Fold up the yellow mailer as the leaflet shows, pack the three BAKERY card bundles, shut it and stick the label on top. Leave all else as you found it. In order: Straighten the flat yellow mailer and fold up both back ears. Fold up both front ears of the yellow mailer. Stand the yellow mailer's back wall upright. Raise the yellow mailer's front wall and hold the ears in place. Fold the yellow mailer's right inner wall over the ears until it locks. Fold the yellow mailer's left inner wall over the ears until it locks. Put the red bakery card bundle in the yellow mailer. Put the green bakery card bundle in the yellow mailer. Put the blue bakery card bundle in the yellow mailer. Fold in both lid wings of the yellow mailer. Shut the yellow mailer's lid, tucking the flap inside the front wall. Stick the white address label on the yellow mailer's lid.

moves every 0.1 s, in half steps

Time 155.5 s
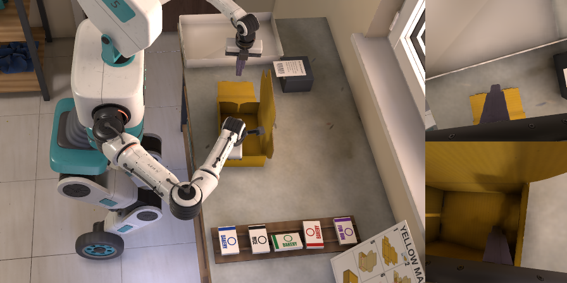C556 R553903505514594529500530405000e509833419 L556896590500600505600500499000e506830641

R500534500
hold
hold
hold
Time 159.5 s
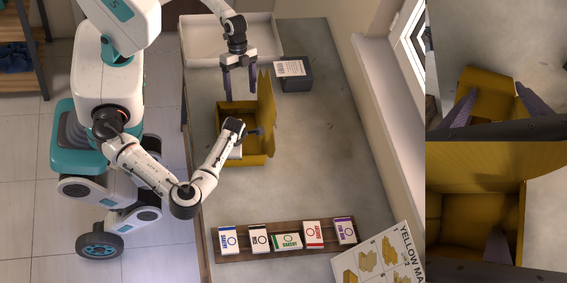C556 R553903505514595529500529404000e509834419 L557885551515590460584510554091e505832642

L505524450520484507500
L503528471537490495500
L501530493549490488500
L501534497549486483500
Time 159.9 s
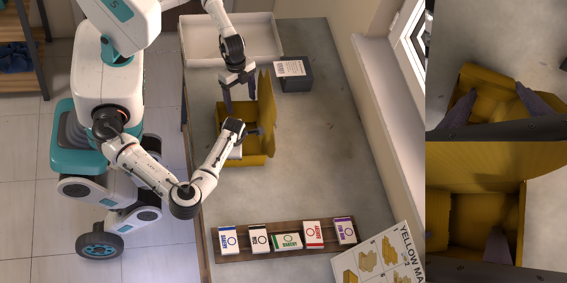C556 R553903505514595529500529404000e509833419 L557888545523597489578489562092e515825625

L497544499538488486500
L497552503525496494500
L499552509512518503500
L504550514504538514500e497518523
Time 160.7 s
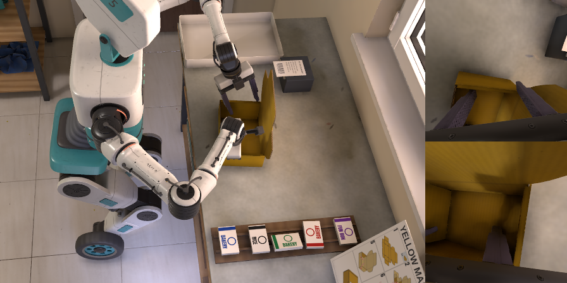C556 R552903506515594530500530405000e509833419 L559890547533594494587472541094e516822622

R503534497 L494552511517526515500
L492552512519526514500
L492554512519526514500
L490554513519524514500
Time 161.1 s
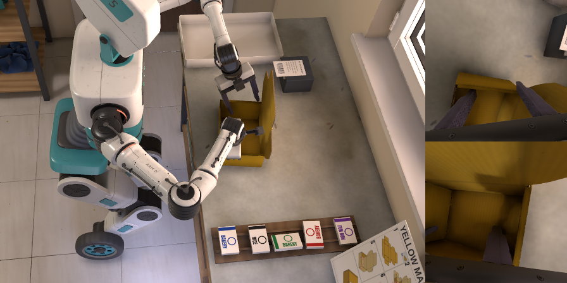C556 R552903506515594530500530405000e509834419 L560890547532595497587471539094e516821620

L490554513514510512500
L489548511509496507500
L489522509516490496500
L485494506524494490500
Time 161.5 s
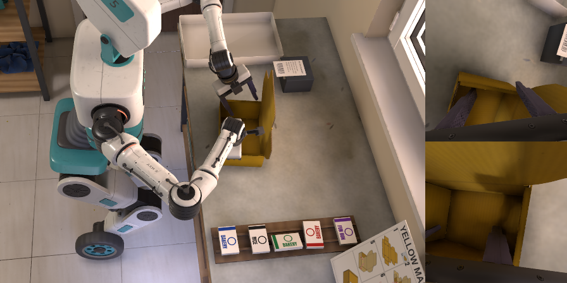C556 R552903506514594530500530405000e509834419 L559891547539592507581462544092e517820617

L494488501516524491500
L507492497505552496500
L509506501508550508500
L508514508518534512500
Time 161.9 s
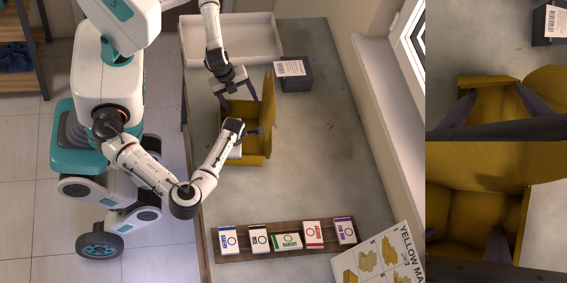C556 R552903506514594530500531405000e509834419 L559889545542591500589459518092e516818618

L506522515519518509500
L505528522517506504500
L504532524
L504532524
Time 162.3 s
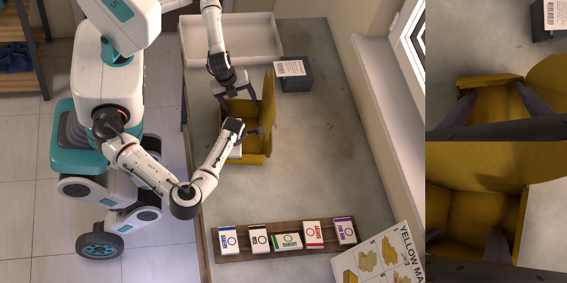C556 R553903506514594531500531405000e509834419 L559892544540592503591460512091e518819615

L504532524510502502500
L505534526
hold
L504522529
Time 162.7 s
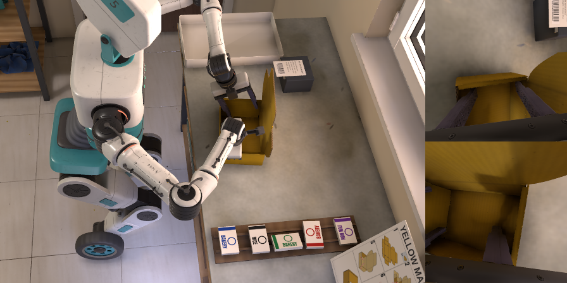C556 R553903507515594532500532405000e509834419 L559894544539592502591461512091e518820615

hold
hold
R500536485 L505512528511508500500
R499538483 L505502526511514500500
R500540480 L505498528513516499500
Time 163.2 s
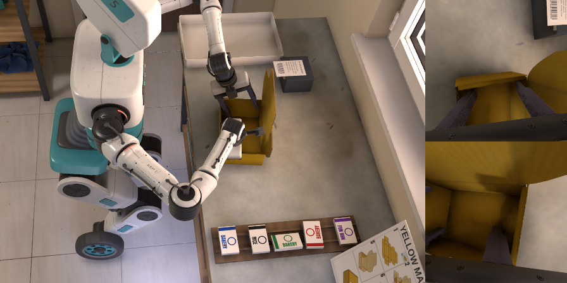C556 R553903507515594532500532405000e509834419 L559893544539592500592461508091e517820616

R500542478 L507500532513514499500
L506502534513510501500
L507500536513508501500
hold
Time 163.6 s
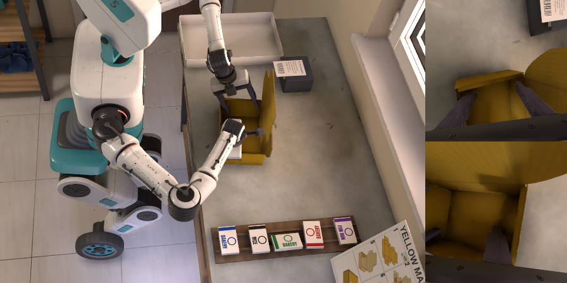C556 R553903507515593533500534406000e508834418 L559891544540592497592460503092e516819619

hold
hold
R500542480 L508514518
R499542483 L506520504
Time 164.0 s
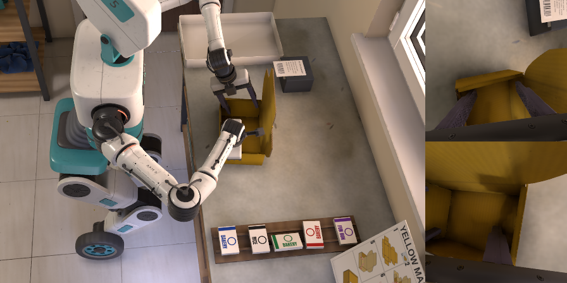C556 R553903507515593533500533406000e508834418 L559891544540592497592460503092e517819618

R500542485 L507532497513508501500e509500475
L507538495
L505526507506506499500
R499542483 L503516518
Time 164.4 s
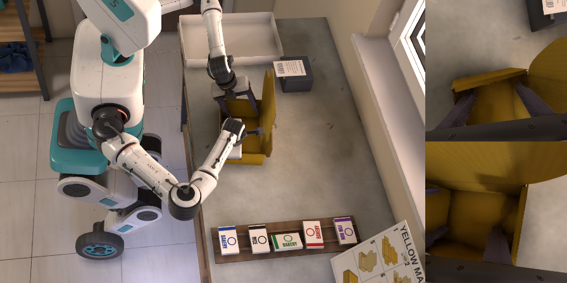C556 R553903507515594532500532405000e508834419 L559896542540592499592460499091e518820615

R500542480 L502514530
R500542478 L502514536
R500544478 L504514535
L503516532
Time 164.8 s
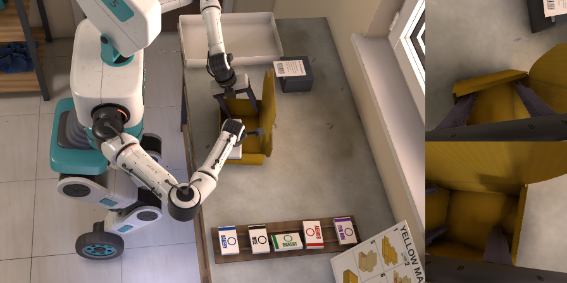C556 R553903507515593533500533406000e508834418 L559896543540591497592460499091e517821618

L503516527
L504516524512502502500
hold
hold
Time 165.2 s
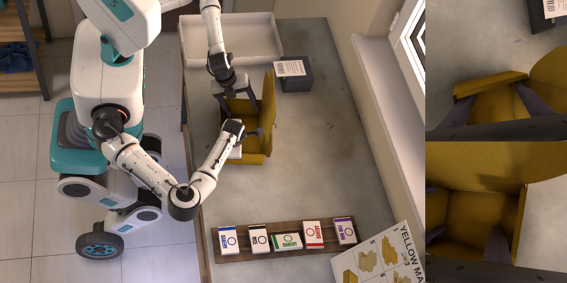C556 R553903507515593533500533406000e508834418 L559896544540592497592460499091e517821618

L504512529512502502500
L503508533513504501500
L503506533
L504504531
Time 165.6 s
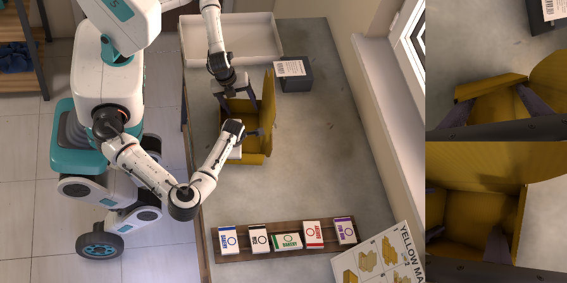C556 R553903507515593533500534406000e508834418 L559896546540592499592460498091e517820619

L504502531
L504502531
hold
L504500529
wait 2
L505494522506506499500
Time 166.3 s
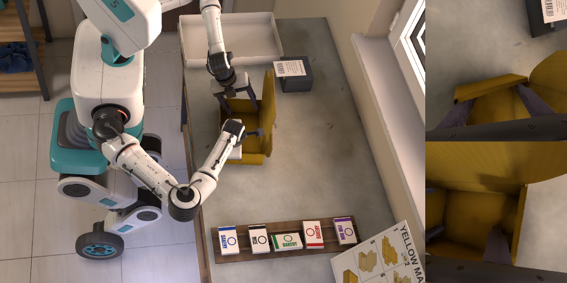C556 R553903507515593533500534406000e508834418 L559896546540592500592460499091e517820618

L507486517505504496500
R500544480 L508476514503504492500
L508468514505504491500
R499542483 L509470516506500493500
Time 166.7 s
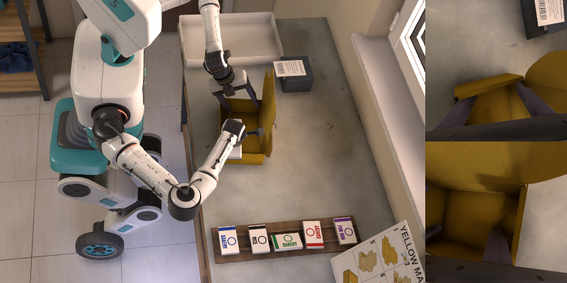C556 R553903507514593533500533406000e508834418 L560892546545589500589455500092e516818619

R500542485 L509478516504496494500
L506494519506488498500
R499542487 L507502521506484504500
L505512522505488513500
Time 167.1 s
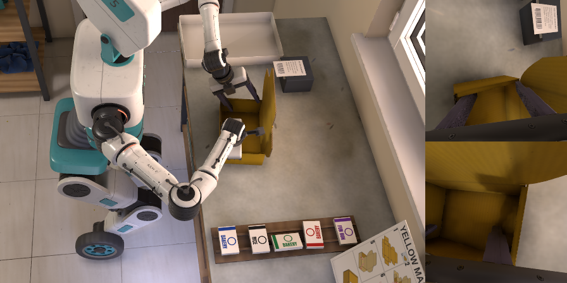C556 R553903507515594532500532405000e508834419 L560890547547588504588453507092e516817617

L504522520503496518500
R500540489 L503528518504502514500
L503534518
R501540491 L502542519
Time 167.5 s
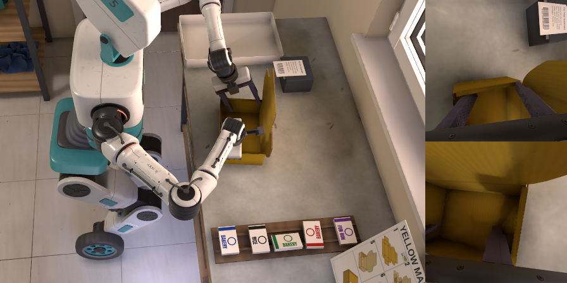C556 R553903507515594532500532405000e509834419 L561891547541591503590458510092e517819618

R499540492 L502548519
L502548519
hold
hold
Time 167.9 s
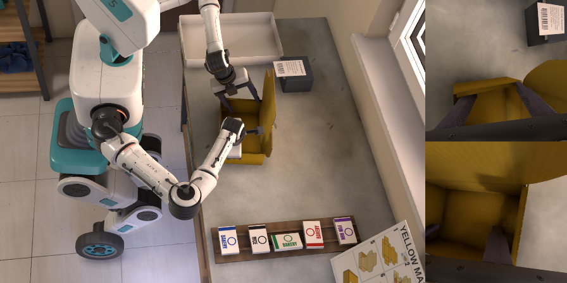C556 R553903507515594531500531405000e509834419 L561892547545589504589455510093e517819618

hold
R499506492 L501522506499496513500
R499466492 L499502494494492516500
R502418488e496458500 L494484492493494529500
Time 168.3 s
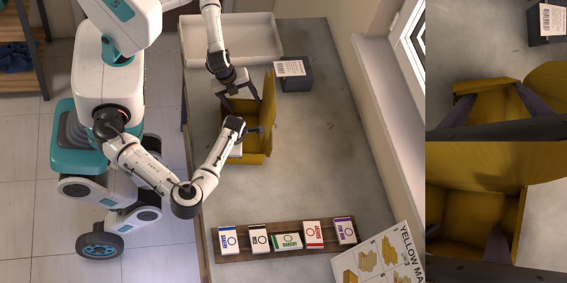C556 R553901506513595529500530404000e509833419 L561891547542590503589457514092e517819617

R506388482497500499540e490446496 L488468492493500540500
R511406450494500496540 L483456496490510543500
R520444413492498492540 L482454503489516541460
R527486391490498491540 L481460532493512529460
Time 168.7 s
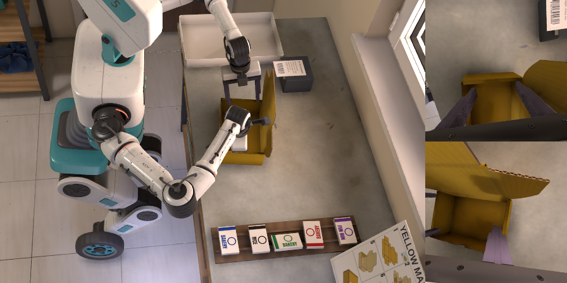C556 R555881495517595526501526404000e503825415 L558882546514599495599487510091e517818617

R533516384489500489540 L481464562498506512460
R540526385489500489540 L482460590502504504460
R549524386490500491540e463510474 L488452605504504505480e459480567
R563518393488500492540e482504488 L517448606507506506500
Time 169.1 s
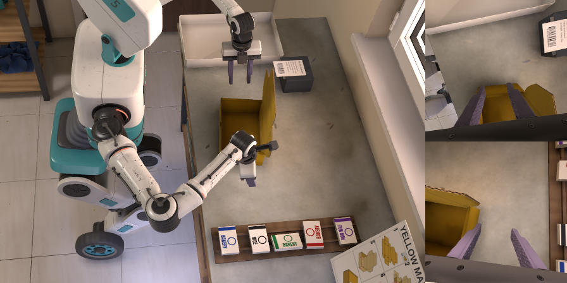C556 R565885470524595519503519402080e493828407 L554873564507600495600493506041e510816631

R573512400487500490524e494502496 L547446600507506506500
R581510405489500489500 L572448587505506507500
R590504410489500489500 L584452575507504506500
R595502416488500488500 L577462559506504504500
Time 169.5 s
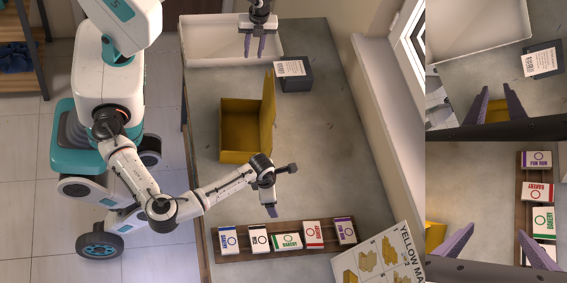C556 R582887448530595512504511401104e495829407 L567861584502600498600498501035e509812630

R599502421488500488500 L557472543505504502500
R601498425489500489500 L532486523
R601496431489500489500 L511496506
R587498444491502489500
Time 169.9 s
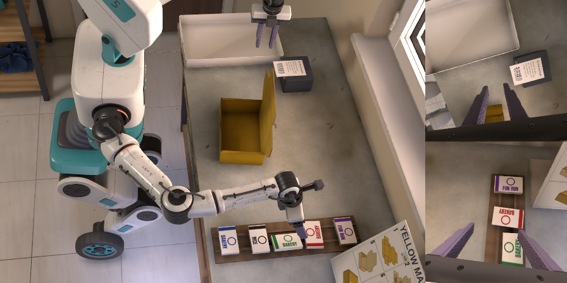C556 R601887433536593506505504400104e505830416 L575857590500600499600500499035e511811624

R565498459492502492500
R536498478
R514500496498500496500e502494506
hold
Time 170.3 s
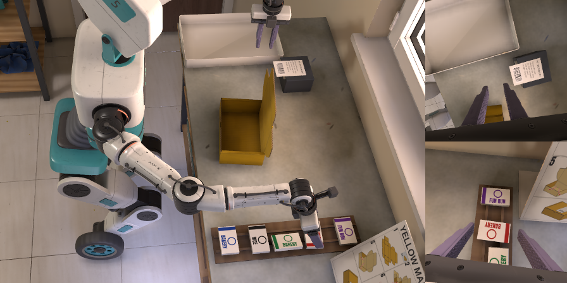C556 R612887426540592502505500400104e511830421 L575857590501600500600499500035e511811624

hold
hold
hold
R498498501
